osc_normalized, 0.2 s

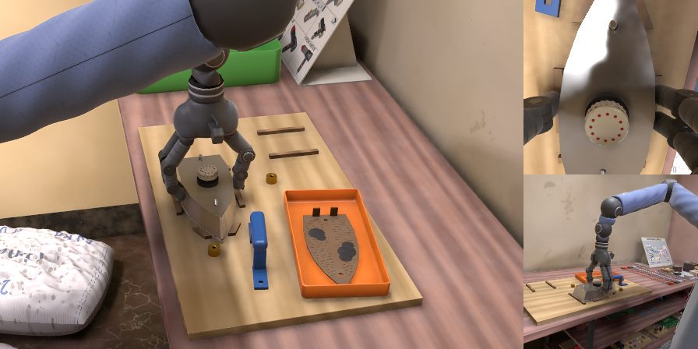R 596 -95 61, 0 2 -100, -99 13 0, 88, tips 0 -60 176, 15 50 178, -15 52 178. Base. Camera 220 -1218 830, 34 78 -53, 93 -38 3

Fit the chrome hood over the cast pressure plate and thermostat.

[-0.001, 0.000, -0.016, 0.000, 0.000, 0.000, 0.04, 0.000, 0.000, 0.000, 0.000, 0.000, 0.000, 0.000, 0.000, 0.000, 0.000, 0.000, 0.000]
